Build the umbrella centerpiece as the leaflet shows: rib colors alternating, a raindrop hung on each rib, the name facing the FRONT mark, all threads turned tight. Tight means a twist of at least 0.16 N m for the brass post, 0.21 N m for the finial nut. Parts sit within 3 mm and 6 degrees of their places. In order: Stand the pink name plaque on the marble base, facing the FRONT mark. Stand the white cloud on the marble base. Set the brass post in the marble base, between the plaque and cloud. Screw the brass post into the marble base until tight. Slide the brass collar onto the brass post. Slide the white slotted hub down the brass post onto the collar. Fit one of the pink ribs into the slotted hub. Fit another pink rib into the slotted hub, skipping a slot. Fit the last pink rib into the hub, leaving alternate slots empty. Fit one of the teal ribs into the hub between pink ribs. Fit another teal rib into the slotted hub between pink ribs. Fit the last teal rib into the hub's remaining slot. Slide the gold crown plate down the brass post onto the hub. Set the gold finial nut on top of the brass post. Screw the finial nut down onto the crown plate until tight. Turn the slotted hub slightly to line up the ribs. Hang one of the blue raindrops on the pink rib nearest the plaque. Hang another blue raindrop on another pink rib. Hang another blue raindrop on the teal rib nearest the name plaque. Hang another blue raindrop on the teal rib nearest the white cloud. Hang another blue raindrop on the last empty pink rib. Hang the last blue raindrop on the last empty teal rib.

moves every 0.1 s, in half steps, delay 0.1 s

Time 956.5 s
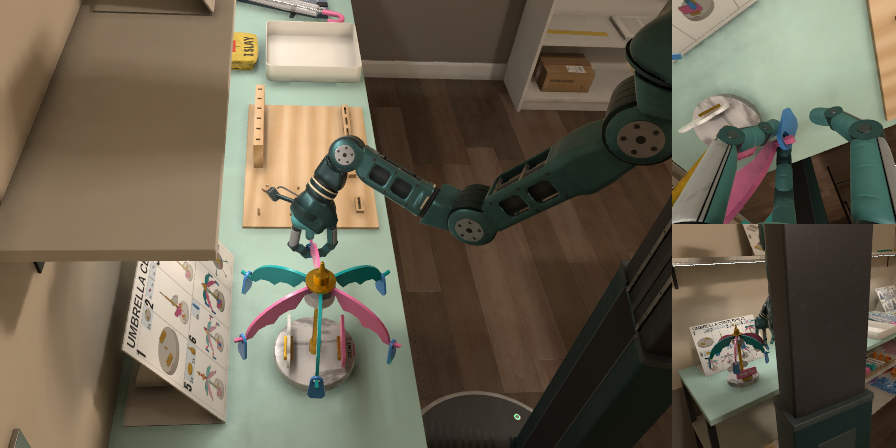C547 R502756474500600500581500558027t500487653i536521653m490506653e576707455

R501500496
hold
R501502498
R501500496
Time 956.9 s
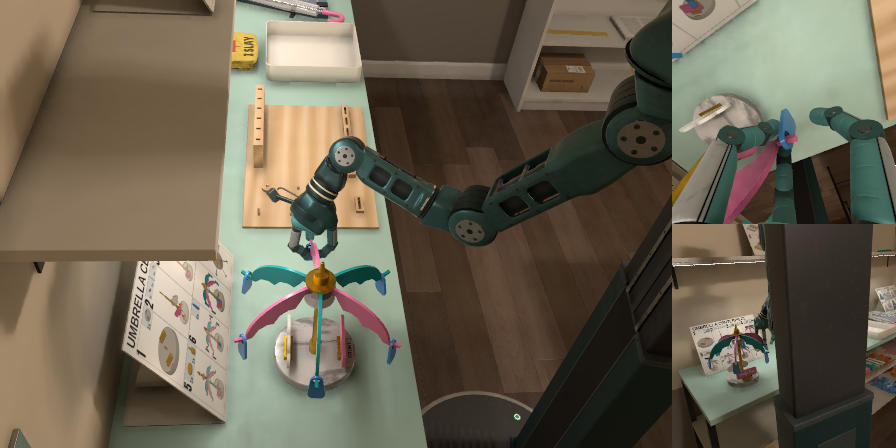C547 R502756473500600500581500558027t500487653i536521653m490506653e576707455

R500500494
hold
hold
R500500500
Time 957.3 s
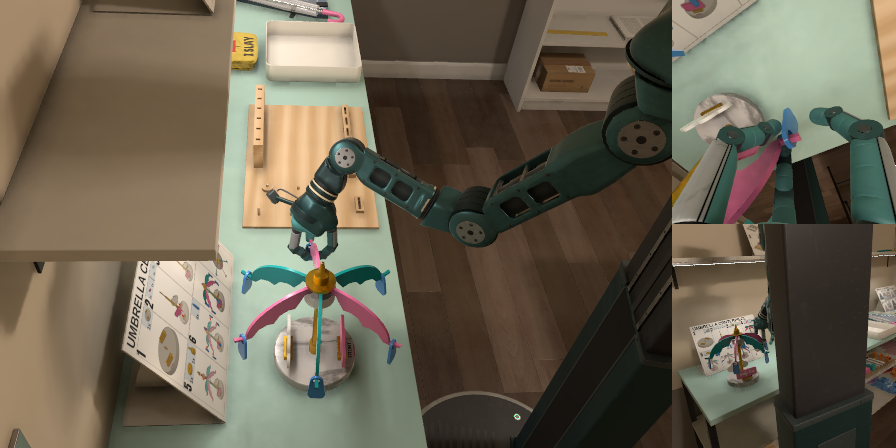C547 R503756472500600500581500558027t500487653i536521653m490506653e576707455

hold
Rt500489500m492505499
Rt500487499
Rt500487500
Rt500493500m491505501
hold
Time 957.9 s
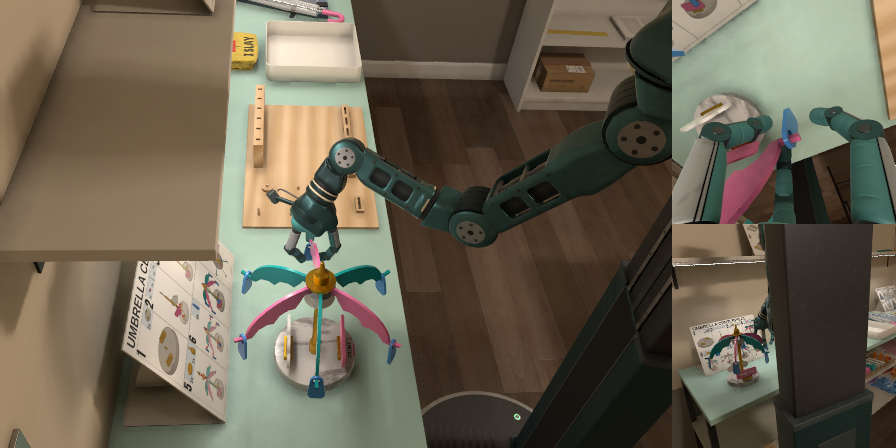C547 R503756472500600500581500558042t500474652i536521653m482510652e576707455

hold
hold
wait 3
R500486500
R500470500
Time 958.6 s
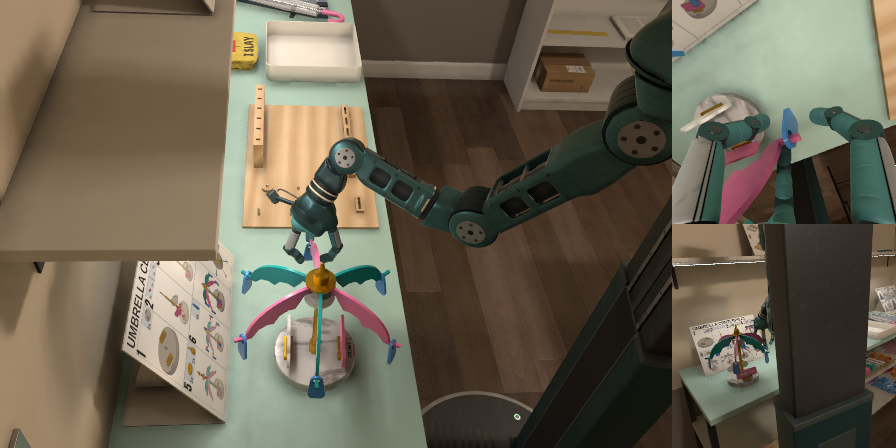C547 R503756472500600500581500558047t500473653i536521653m477513653e576707455

R498444501
R500426500501500502500
R499404498505500511500
R500392494511500524500
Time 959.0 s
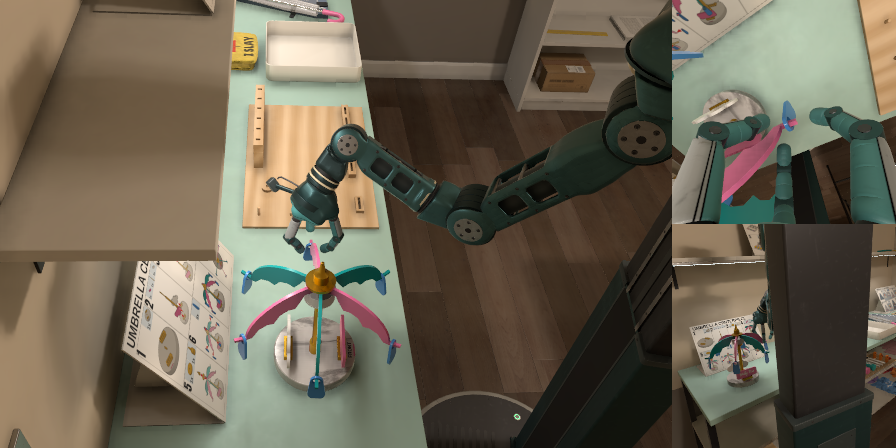C547 R502746472499600501581500558047t500473653i536521653m477514653e575706455

R492382481515500537500
R482384468515502544500
R463398446510506541500
R447420426502508535500
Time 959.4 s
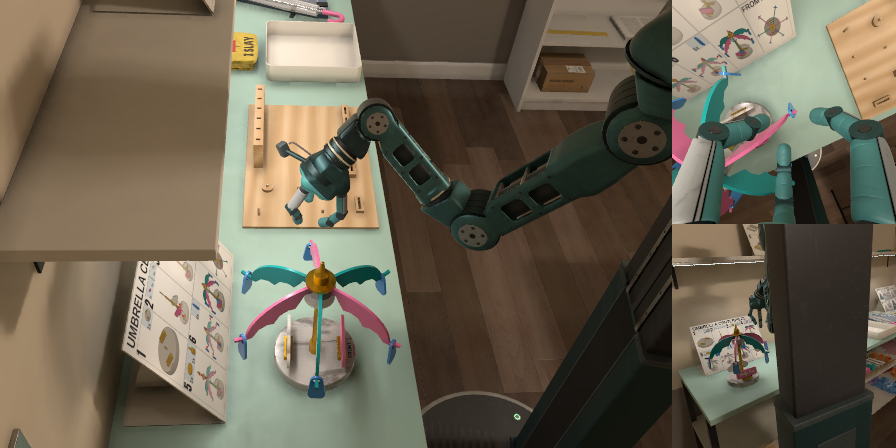C547 R500723469476597510580514559047t500473653i536521653m477514653e577708453

R433450407495506525500
R431476395488506514500
R435498388485506506500
R443512386484504503500
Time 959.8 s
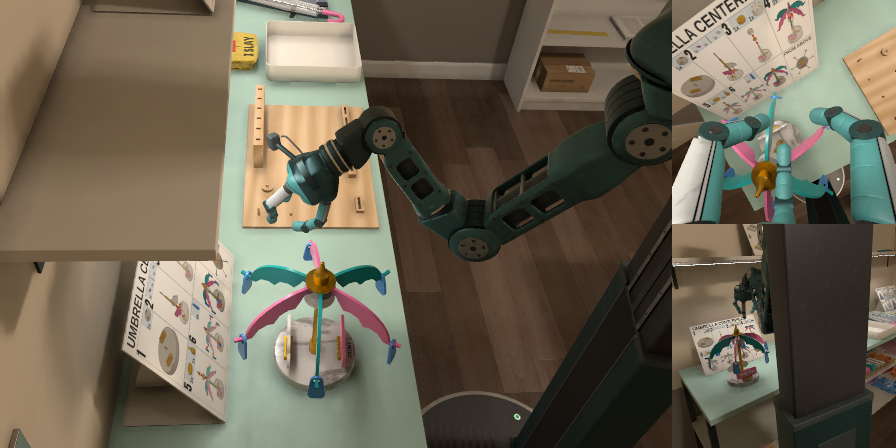C547 R488711452460591509579529554047t500473653i536521653m477514653e573707445

R450532388484502496500
R457550392486502489500
R466574406490502480500
R473594423493502471500
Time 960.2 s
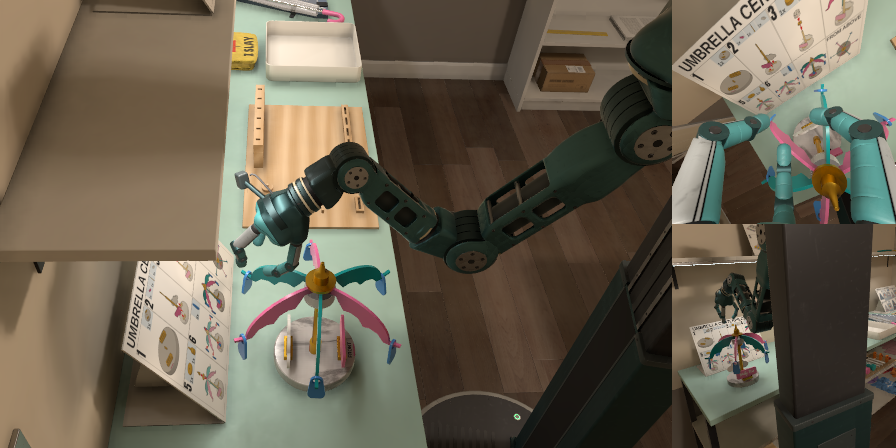C547 R477717429463593501581532549047t500473653i536521653m477514653e568705436

R480604447497500461500
R487600470501500456500
R495576489503500462500
R499548496502500472500
